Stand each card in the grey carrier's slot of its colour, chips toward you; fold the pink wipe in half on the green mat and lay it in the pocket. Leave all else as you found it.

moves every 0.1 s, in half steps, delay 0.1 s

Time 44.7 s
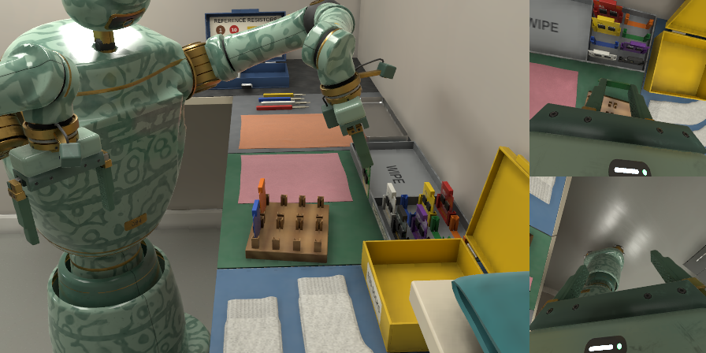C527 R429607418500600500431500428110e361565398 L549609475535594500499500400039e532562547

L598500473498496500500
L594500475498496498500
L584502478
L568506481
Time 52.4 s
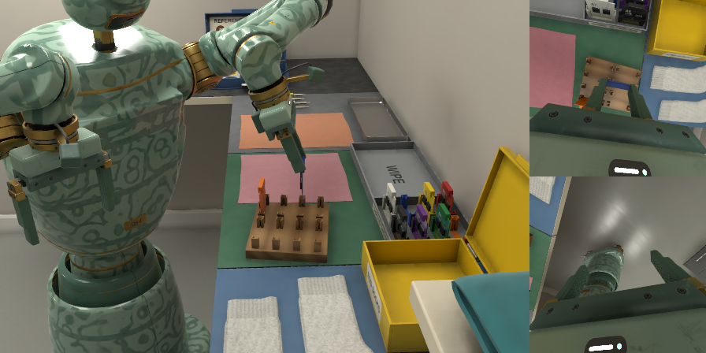C527 R429607418500600500431500428110e360565398 L518610473537593497494500400039e524549539

L602500529502494502500
L602500531500494500500
L602498531500494500500e523538540
L602498529500494500500
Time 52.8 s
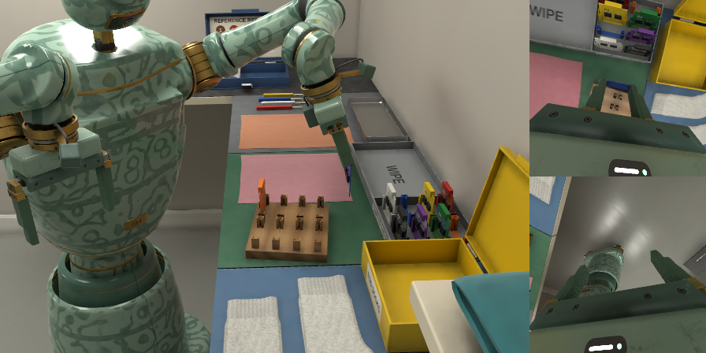C527 R429607418500600500431500428110e360565398 L541610479535594500499500400039e529555550

L598500529500494500500
L590500526500494500500
L581500524
L567506519
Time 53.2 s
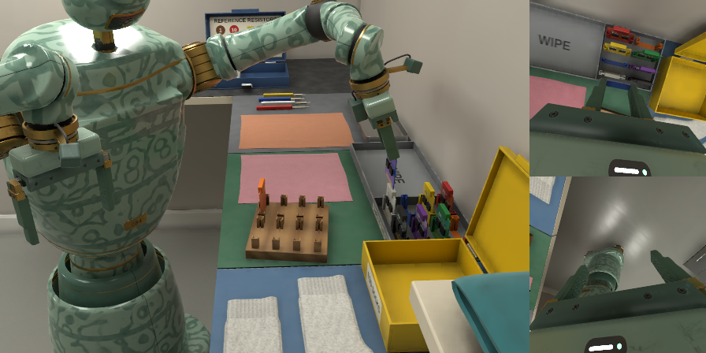C527 R429607418500600500431500428110e360565398 L562610485533594502503501400039e533562556

L547520513
L528534508
L512548503
L502552500
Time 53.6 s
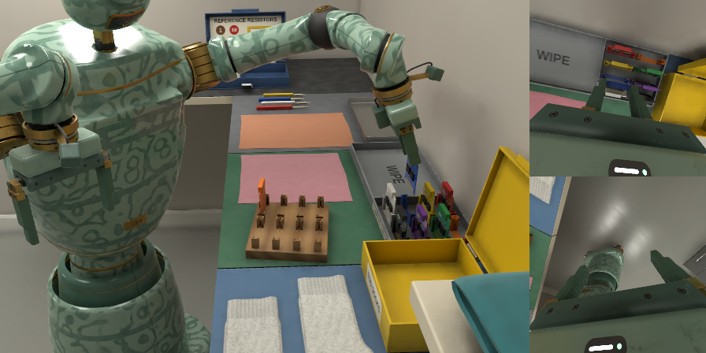C527 R429607418500600500431500428110e360565398 L571616488534594502503501400039e535567557

L498536500
hold
hold
hold
